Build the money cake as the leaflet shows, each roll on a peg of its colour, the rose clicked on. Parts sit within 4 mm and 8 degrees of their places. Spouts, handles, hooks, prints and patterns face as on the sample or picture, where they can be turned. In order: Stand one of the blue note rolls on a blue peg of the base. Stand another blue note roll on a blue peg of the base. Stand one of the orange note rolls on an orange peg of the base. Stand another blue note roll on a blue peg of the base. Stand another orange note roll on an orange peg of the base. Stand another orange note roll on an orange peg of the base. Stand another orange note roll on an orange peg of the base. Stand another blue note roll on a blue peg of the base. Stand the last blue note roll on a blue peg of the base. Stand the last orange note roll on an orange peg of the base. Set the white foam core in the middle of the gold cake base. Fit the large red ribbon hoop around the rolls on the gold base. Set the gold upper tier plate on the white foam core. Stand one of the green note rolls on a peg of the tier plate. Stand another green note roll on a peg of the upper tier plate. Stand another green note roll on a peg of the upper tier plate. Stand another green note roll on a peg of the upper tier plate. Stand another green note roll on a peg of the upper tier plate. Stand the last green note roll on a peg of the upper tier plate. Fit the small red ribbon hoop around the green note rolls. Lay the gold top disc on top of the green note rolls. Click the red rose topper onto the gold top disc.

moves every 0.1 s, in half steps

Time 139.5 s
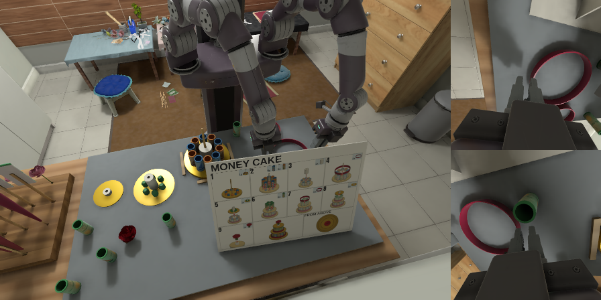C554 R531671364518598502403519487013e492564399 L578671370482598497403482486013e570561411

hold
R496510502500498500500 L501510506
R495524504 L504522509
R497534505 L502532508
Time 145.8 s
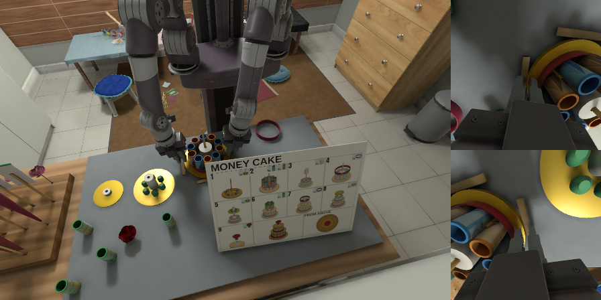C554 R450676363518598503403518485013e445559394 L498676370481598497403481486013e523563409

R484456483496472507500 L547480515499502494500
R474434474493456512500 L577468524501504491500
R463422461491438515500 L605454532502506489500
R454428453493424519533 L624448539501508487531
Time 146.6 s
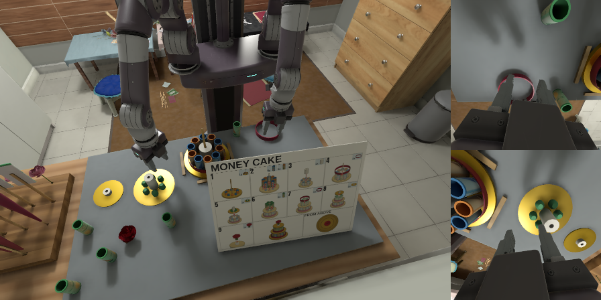C554 R434658346494600502452499412046e445553394 L539659383495600499400495494044e543544422

R457500455505430519500 L560474521502504492500
R465500465505442515500 L532486513501502494500
R479498477504462509500 L513494506
R488500488501482506500
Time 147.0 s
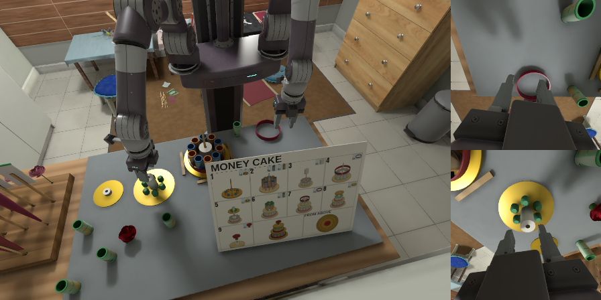C554 R426658338483599501492500400046e444557390 L548656386499600499400499495044e546541426

hold
R499498502499498502500
hold
hold
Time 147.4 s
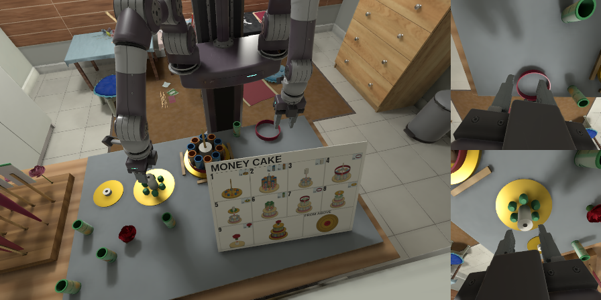C554 R426658337481598501495500400046e444557389 L548656386500600500400500495044e546541425

R502516501 L512498503500496500500
R501532503 L527498505500492500500
R502542504 L551498508500484500500
R502544504 L569498510500476500500
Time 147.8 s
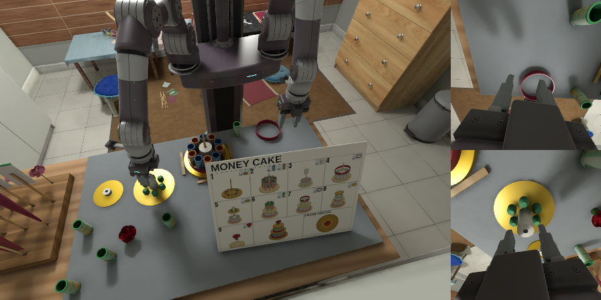C554 R426664337482598501495500400046e444560387 L553655386500600500401500489044e549541426

R502534501 L560498509500480500500
R501518503500500500480 L538498507501488498500
R501506503 L518498504501494498500
hold
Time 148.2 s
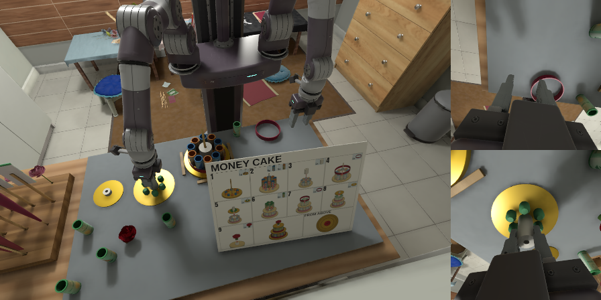C554 R426669337482598501495500400029e444564385 L562655388500600500402500479044e554541427

hold
hold
R499494502
R499486502
R501462503
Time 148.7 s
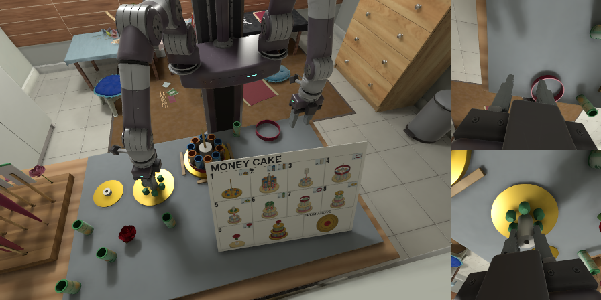C554 R426668337482598501495500400029e444563386 L562655388500600500402500478044e554541426

R503436502
R509410501497496501500
R520396498496492500500
R547390496492480498500
